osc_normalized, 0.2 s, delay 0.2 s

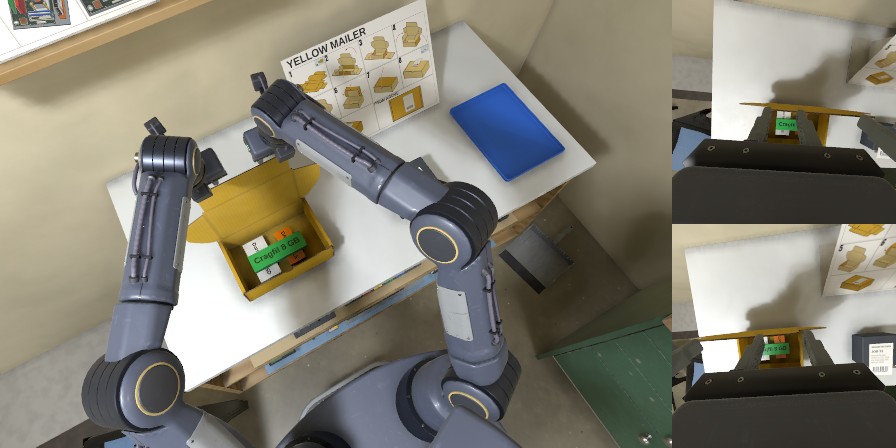R 626 -87 327, 34 5 -94, 0 -100 -5, 57. L 626 70 330, 34 -5 -94, 0 -100 6, 36. Base. Camera 125 23 1078, 36 -17 -92, -49 -87 -3

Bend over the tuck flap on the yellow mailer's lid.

[0.007, 0.008, -0.095, 0.000, 0.001, 0.014, 0.34, 0.007, 0.009, -0.104, 0.000, 0.000, 0.000, 0.35, 0.000, 0.000, 0.000]
